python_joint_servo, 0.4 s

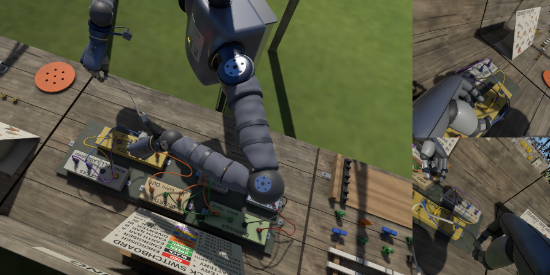R joints 68 40 -65 124 62 -76 30, 461 -55 300, 2 -1 -100, 68 73 0, 3, tips 15 34 124, 16 59 126, 6 45 62, -10 43 56, -22 42 50. L joints 71 82 -98 136 42 -34 116, 415 191 227, 4 -75 -66, -90 -32 31, 17, tips 15 -25 124, 15 -69 125, 6 -44 74, -10 -40 66, -21 -40 59. Torso joints 854. Base. Camera 378 626 1081, -23 -37 -90, -93 36 9
right.servo_j([1.187, 0.706, -1.129, 2.156, 1.081, -1.327, 0.522])
right.gripper.move(0.003)
right.move_thumb(0.015, 0.034, 0.124)
right.move_index(0.016, 0.059, 0.126)
right.move_middle(0.006, 0.045, 0.062)
right.move_ring(-0.010, 0.043, 0.056)
right.move_little(-0.022, 0.042, 0.050)
left.servo_j([1.247, 1.438, -1.711, 2.374, 0.726, -0.598, 2.021])
left.gripper.move(0.017)
left.move_thumb(0.015, -0.025, 0.124)
left.move_index(0.015, -0.069, 0.125)
left.move_middle(0.006, -0.044, 0.074)
left.move_ring(-0.010, -0.040, 0.066)
left.move_little(-0.021, -0.040, 0.059)
torso.move(0.854)
base.move(0.000, 0.000, 0.000)

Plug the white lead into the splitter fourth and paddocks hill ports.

right.servo_j([1.218, 0.803, -0.944, 1.926, 1.560, -1.313, 0.284])
right.gripper.move(0.000)
right.move_thumb(0.016, 0.044, 0.121)
right.move_index(0.018, 0.048, 0.123)
left.servo_j([1.122, 1.095, -1.639, 2.388, 0.383, -0.902, 2.354])
left.gripper.move(0.016)
left.move_thumb(0.015, -0.024, 0.124)
left.move_middle(0.006, -0.043, 0.074)
